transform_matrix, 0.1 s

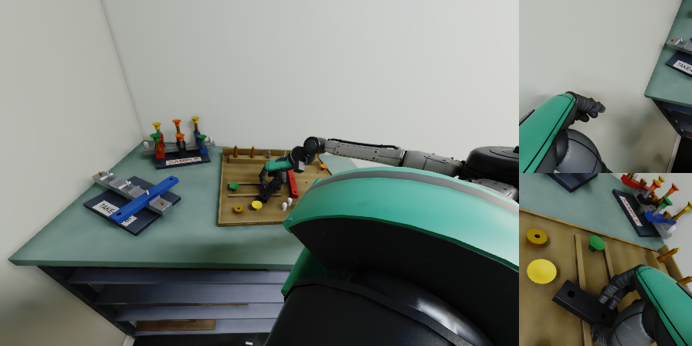R 316 -515 898, -1 1 -100, 99 17 0, 23, tips 15 29 124, 23 67 125, 6 67 125, -10 40 60, -21 40 55. L 391 129 1192, 0 0 -100, -100 0 0, 96, tips 15 12 123, 21 -106 124, 4 -106 125, -13 -107 122, -28 -104 102. Base. Head -55 31. Camera 111 -74 1302, 41 -70 -58, -81 -57 11
right matrix: -0.172 0.985 -0.005 0.316 0.985 0.172 0.008 -0.515 0.009 -0.004 -1.000 0.898; gripper: 0.023; thumb: 0.015 0.029 0.124; index: 0.023 0.067 0.125; middle: 0.006 0.067 0.125; ring: -0.010 0.040 0.060; little: -0.021 0.040 0.055
left matrix: 0.001 -1.000 0.003 0.391 -1.000 -0.001 0.003 0.129 -0.003 -0.003 -1.000 1.192; gripper: 0.096; thumb: 0.015 0.012 0.123; index: 0.021 -0.106 0.124; middle: 0.004 -0.106 0.125; ring: -0.013 -0.107 0.122; little: -0.028 -0.104 0.102
base: 0.000 0.000 0.000
head: -0.961 0.550

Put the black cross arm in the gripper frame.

right matrix: -0.172 0.985 -0.006 0.316 0.985 0.172 0.008 -0.515 0.009 -0.004 -1.000 0.904; gripper: 0.009; thumb: 0.016 0.041 0.121; index: 0.022 0.062 0.124; middle: 0.006 0.061 0.123; ring: -0.010 0.041 0.058; little: -0.021 0.040 0.053
